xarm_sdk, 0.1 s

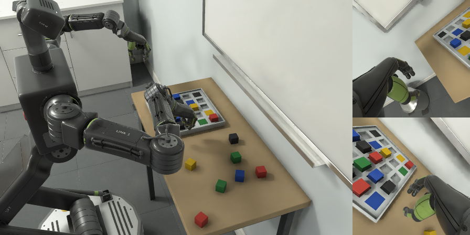R 450 -132 828, 0 -1 -100, 100 6 0, 35, tips 15 22 124, 24 72 125, 7 72 125, -10 40 60, -21 39 55. L 442 339 912, 0 0 -100, -100 9 0, 37, tips 15 -21 124, 23 -73 125, 6 -73 125, -10 -41 66, -21 -39 59. Base. Camera 45 -1077 1669, 30 74 -61, 92 -40 -3
right.set_servo_cartesian([450.1, -132.1, 828.4, 180.0, 0.5, 93.6])
right.set_gripper_position(312)
right.move_thumb(14.9, 21.9, 124.1)
right.move_index(24.0, 72.1, 125.0)
right.move_middle(6.5, 72.3, 125.0)
right.move_ring(-9.6, 40.5, 60.1)
right.move_little(-21.5, 39.0, 54.9)
left.set_servo_cartesian([441.6, 338.7, 912.2, -180.0, -0.2, -95.4])
left.set_gripper_position(328)
left.move_thumb(15.0, -20.7, 124.1)
left.move_index(23.4, -72.9, 125.0)
left.move_middle(6.2, -72.8, 125.4)
left.move_ring(-9.8, -40.6, 66.1)
left.move_little(-21.4, -39.3, 59.1)
base.move(0.0, 0.0, 0.0)

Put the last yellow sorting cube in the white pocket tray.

right.set_servo_cartesian([439.1, -179.6, 830.8, 180.0, 0.5, 101.0])
right.set_gripper_position(324)
right.move_thumb(15.0, 21.6, 124.1)
right.move_index(23.9, 72.7, 125.0)
right.move_middle(6.4, 71.6, 124.9)
right.move_ring(-9.6, 40.6, 64.1)
right.move_little(-21.0, 39.1, 56.7)
left.set_servo_cartesian([441.6, 338.9, 912.3, -180.0, -0.2, -95.3])
left.set_gripper_position(327)
left.move_thumb(15.2, -20.5, 124.1)
left.move_index(23.4, -72.5, 124.9)
left.move_middle(6.1, -72.7, 125.4)
left.move_ring(-9.8, -40.6, 66.2)
left.move_little(-21.3, -39.5, 59.1)
base.move(-0.3, -0.2, 0.0)
